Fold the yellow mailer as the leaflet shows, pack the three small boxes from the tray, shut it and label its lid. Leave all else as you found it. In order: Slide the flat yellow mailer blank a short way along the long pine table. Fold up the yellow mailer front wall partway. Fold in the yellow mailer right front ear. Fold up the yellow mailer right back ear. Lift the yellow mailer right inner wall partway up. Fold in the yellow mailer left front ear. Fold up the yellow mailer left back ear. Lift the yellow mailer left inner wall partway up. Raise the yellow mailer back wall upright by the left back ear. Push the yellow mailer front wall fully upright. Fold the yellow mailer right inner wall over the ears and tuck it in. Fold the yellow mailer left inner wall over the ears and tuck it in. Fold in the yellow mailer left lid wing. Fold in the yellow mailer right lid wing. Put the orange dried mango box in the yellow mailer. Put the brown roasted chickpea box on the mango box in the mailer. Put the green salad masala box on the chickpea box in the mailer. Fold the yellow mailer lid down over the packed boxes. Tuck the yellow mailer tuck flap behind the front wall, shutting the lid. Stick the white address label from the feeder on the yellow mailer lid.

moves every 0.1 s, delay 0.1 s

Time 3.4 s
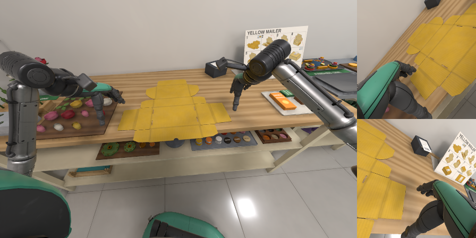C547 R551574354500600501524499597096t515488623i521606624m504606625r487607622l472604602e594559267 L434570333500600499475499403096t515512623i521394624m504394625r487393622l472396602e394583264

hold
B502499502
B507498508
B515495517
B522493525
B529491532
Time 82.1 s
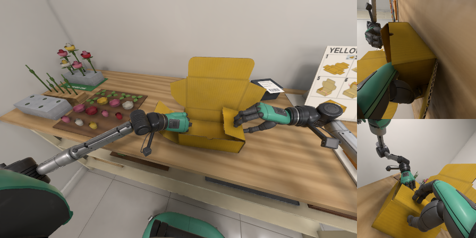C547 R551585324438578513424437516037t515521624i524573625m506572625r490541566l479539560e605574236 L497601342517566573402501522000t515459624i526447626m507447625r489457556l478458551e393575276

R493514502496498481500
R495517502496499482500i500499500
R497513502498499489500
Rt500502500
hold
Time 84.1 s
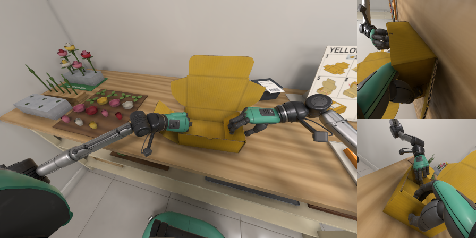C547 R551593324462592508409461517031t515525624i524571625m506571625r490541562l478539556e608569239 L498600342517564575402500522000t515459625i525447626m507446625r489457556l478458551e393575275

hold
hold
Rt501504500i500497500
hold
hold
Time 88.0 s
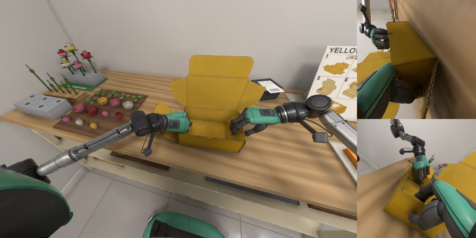C547 R551593324462592508409461516021t515527624i522563626m503563625r490541562l478539556e608570240 L498600342517564575402500522000t515459625i525447626m507446625r489457556l478458551e393576276

R502514501
R503515500497501499500
hold
L498511503505501499500
hold
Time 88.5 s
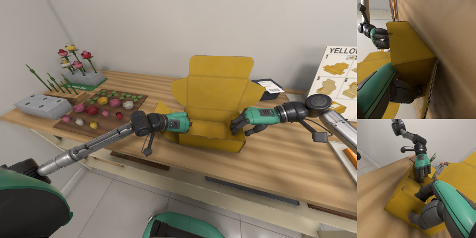C547 R551593324465593509408464516021t515528624i522563626m503563625r490542561l478539556e608569240 L498600343517564575402500522000t515459625i525447626m507446625r489457556l478458551e393576276

hold
R502515501r500499501
R502515501497500499500t501506499i501494498m503497499r500498504l501500503
R502516501496500495500t501516496i500489497m502493497r500498502l501500501
R502517501495501492500t502525492i499485495m502488495r500499500l500501498
R501518500494501490500r500500499l501500497
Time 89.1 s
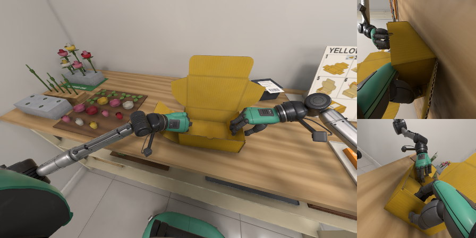C547 R551594325468594509407467516018t515529624i523563626m506563625r490542561l479539558e608569241 L498600343517563575402501522000t515459625i525447626m507446625r489457556l478458551e393576276

R501519500494501489500t502524491i498485495m500489495r500500498l501501498
R502519500494500489500r500500499l501501498
R502519500494500491500r500499499l500501498
Rt502522492l500500498
Rr500499499l500500498
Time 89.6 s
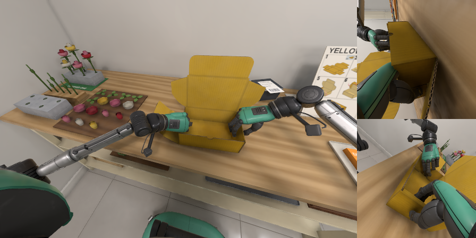C547 R552595325487599505402487517011t516533623i523558625m506558623r490545557l479541554e608566245 L498600343517563575402501522000t515459625i525447626m507446625r489457556l478458551e393576276

hold
hold
R503519500497501499500t503526489i498487495m499491496l500501499 L499511503504501500500t503473488i495515494m498511494
R502519500496501497500t504535482i497482492m499486493 Lt505462478i494521490m498517490
R502520500496501496500t505537482m499486493 L499511503504501500500t506459475i494522489m498518489
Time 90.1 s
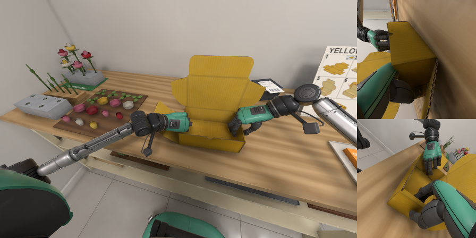C547 R552595325491600504402491517009t516533623i523557625m506557623r490544556l478541552e608565246 L498600343517564575402501521000t515459624i524446626m506446625r489457556l478458551e393576276

R502520500496501496500t505536481 L498511503504501500500t506459475i494523488m499519488
Ri499483492r500499500 L498511504504501500500
hold
L499511503
hold
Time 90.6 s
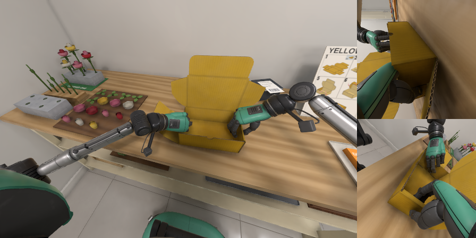C547 R552595325498600504402497517006t516534623i525554624m506555622r490544556l478541551e608564247 L498600343517564575402500522000t515459624i525447626m506447625r489457556l478458551e393576276

R503519499t503527489i496489495m499491496
R503520499496501501500t501510497i498496499m500497499
R503521499496501500500t500499500i500501500m500501500r500500501
R504522499496501499500t500499500i501501500m500501500r500500501
R505522499496501499500t500499500i501502500m500503500r500500501
Rt500500499i501503500m500503500
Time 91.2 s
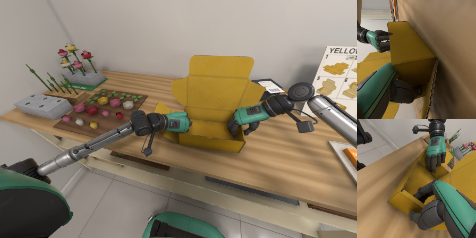C547 R552596325500600504402499518010t516530623i525556624m506555622r490543554l478541551e608564248 L498600343517564575402501522000t515459624i525448626m506447625r489457556l478458551e393576276

Rt500497500i500508500m500507501r500500503l500499501
Rt499496500i500510500m500509502r500498509
R506519498t499496501i499510501m500510503r500498511l501498505
Rt499498501i498508501m500509502r500498513l501499504
Rt499500501i498503501m500506502r500499514l501498504
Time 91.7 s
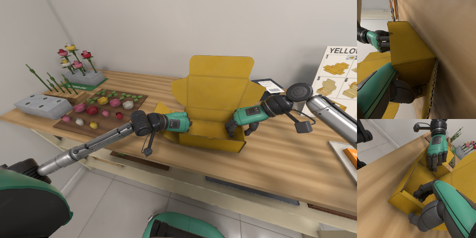C547 R552596325501600504402500518025t516526623i525567624m506566624r490542553l478540552e608564248 L498600343517564575402501521000t515459624i525448626m506447625r489457556l478458551e394576276

Ri499499501m500502501r500499514l501500505
Ri500497500m500497500r500500519l501500504
R504519499495501500500r500501520
R504520499494501497500r499502520
R503521499493500493500r499503518
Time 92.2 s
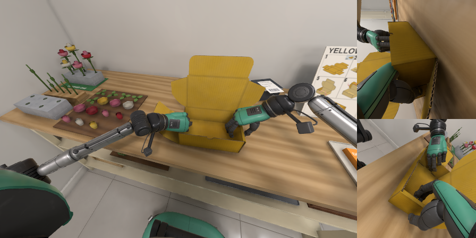C547 R552596325501600505402500519027t515526624i524568625m506569625r490540560l478539559e608564247 L498600343517564575402500522000t515459624i525448626m506447625r489457556l478458551e393576276

R502521499492500491500i500499500m500499500
R502522500491500491500r499503517
R502523500492500494500i500498500m500498500r499504517
R502523500493500496500i500498500r499504518
R502524500494500497500i500498500r500505518
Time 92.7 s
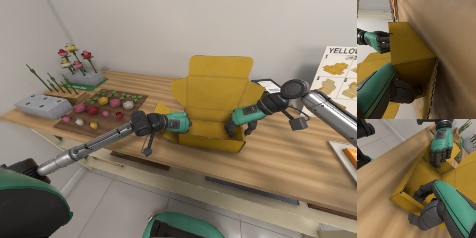C547 R552596325513599502403513519027t515526624i524568625m506568625r490539562l479539559e607563251 L498600343517564575402501522000t515459625i525448626m506447625r489457556l478458551e393576276

Rr500505519
R506519500495501499500r500505514
R506508500r500501509
Rr500498506 L498511504
Rr500497502
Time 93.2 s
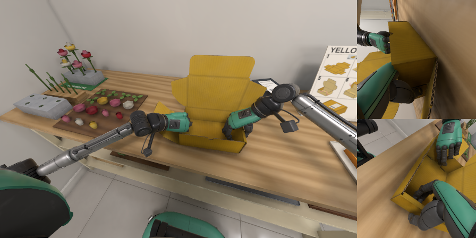C547 R551600324518598499403517518027t515526624i524567625m506567625r490547578l479539559e605563252 L498600342517564575402501522000t515459624i525448626m506447625r489457556l478458551e393576275

R506506501498501501500i499499500r500495501
Rr500495499
Rm500500499r500494499
Rr500494497
Ri500501500m500501500r501494497
